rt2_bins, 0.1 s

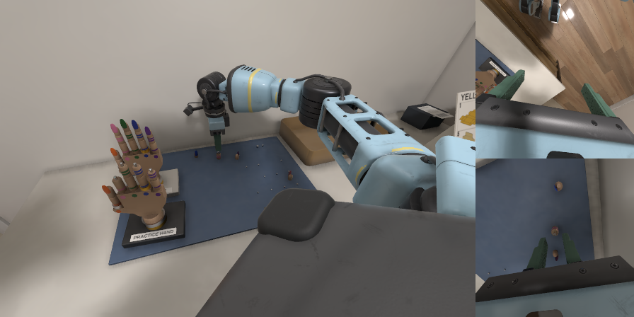R 582 -475 76, 0 0 -100, 75 -66 0, 30. L 322 174 367, 0 0 -100, 0 100 0, 110. Base. Head -52 40. Camera 177 -67 488, 47 -61 -64, -79 -61 0

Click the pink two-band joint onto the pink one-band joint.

0 128 128 123 128 128 128 186 128 128 128 128 128 128 0 128 128 128 128 128
